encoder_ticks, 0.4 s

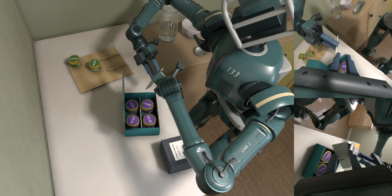R joints 100 71 -107 118 148 -63 -13, 328 -149 160, -28 80 -53, -49 35 80, 35. L joints 89 31 -79 117 -69 57 -68, 327 -62 204, -19 -68 -71, -54 67 -50, 20. Torso joints 383. Base. Camera 589 530 961, -19 -56 -80, -96 27 4
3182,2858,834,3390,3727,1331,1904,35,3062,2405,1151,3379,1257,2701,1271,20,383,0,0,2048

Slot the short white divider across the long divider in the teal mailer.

3182,2869,835,3484,3738,1446,2046,26,3062,2406,1150,3380,1257,2702,1272,20,383,0,0,2048
